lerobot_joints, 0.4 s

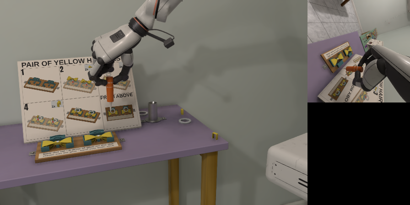R joints -18 26 97 49 36 -135, 699 303 184, 49 -2 -87, 2 100 -1, 7, tips 25 46 155, 25 83 156, 9 64 89, -14 61 79, -31 60 72. Torso joints 527. Base. Camera -153 652 393, 82 -50 -29, -53 -85 -3
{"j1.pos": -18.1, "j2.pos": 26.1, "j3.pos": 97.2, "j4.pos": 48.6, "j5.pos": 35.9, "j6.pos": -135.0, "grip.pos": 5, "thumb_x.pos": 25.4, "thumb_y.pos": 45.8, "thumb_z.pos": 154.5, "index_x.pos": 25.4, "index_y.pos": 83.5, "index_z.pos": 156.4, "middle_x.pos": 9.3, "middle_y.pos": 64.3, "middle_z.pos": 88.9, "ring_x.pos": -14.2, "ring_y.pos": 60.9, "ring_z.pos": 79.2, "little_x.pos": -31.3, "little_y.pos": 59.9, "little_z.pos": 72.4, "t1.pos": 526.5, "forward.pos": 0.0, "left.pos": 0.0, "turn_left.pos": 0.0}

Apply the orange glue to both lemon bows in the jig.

{"j1.pos": -8.9, "j2.pos": 25.2, "j3.pos": 95.4, "j4.pos": 44.2, "j5.pos": 43.1, "j6.pos": -138.1, "grip.pos": 0, "thumb_x.pos": 26.4, "thumb_y.pos": 53.2, "thumb_z.pos": 152.1, "index_x.pos": 27.0, "index_y.pos": 74.7, "index_z.pos": 151.9, "middle_x.pos": 9.4, "middle_y.pos": 64.3, "middle_z.pos": 88.8, "ring_x.pos": -14.7, "ring_y.pos": 60.7, "ring_z.pos": 79.1, "little_x.pos": -30.6, "little_y.pos": 59.3, "little_z.pos": 72.9, "t1.pos": 526.5, "forward.pos": -0.2, "left.pos": 0.1, "turn_left.pos": 0.0}
